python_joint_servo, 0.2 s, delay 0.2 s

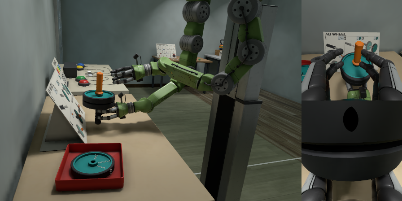R joints -16 3 -7 69 -126 -29 -124, 611 -126 83, 99 -3 -12, -3 -100 0, 22, tips 19 -19 146, 18 19 146, -18 20 146, -18 -20 146. L joints -50 -21 40 82 104 58 -44, 541 -92 279, 96 -12 -24, -12 -99 1, 43, tips 18 30 146, 18 -29 146, -18 -29 146, -18 28 146. Torso joints 829. Base. Camera 737 1020 536, -32 -90 -31, -95 31 7
right.servo_j([-0.279, 0.050, -0.129, 1.209, -2.206, -0.507, -2.159])
right.gripper.move(0.022)
right.move_thumb(0.019, -0.019, 0.146)
right.move_index(0.018, 0.019, 0.146)
right.move_middle(-0.018, 0.020, 0.146)
right.move_ring(-0.018, -0.020, 0.146)
left.servo_j([-0.872, -0.358, 0.703, 1.434, 1.818, 1.012, -0.763])
left.gripper.move(0.043)
left.move_thumb(0.018, 0.030, 0.146)
left.move_index(0.018, -0.029, 0.146)
left.move_middle(-0.018, -0.029, 0.146)
left.move_ring(-0.018, 0.028, 0.146)
torso.move(0.829)
base.move(0.000, 0.000, 0.000)

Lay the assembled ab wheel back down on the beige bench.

right.servo_j([-0.366, -0.038, -0.052, 1.309, -1.662, -0.542, -2.495])
right.gripper.move(0.007)
right.move_thumb(0.019, 0.012, 0.129)
right.move_index(0.019, -0.024, 0.120)
right.move_middle(-0.017, -0.024, 0.119)
right.move_ring(-0.017, 0.024, 0.118)
left.servo_j([-0.651, -0.592, 0.795, 1.627, 2.060, 0.834, -0.926])
left.gripper.move(0.059)
left.move_thumb(0.018, 0.038, 0.146)
left.move_index(0.018, -0.038, 0.146)
left.move_middle(-0.018, -0.038, 0.146)
left.move_ring(-0.018, 0.038, 0.146)
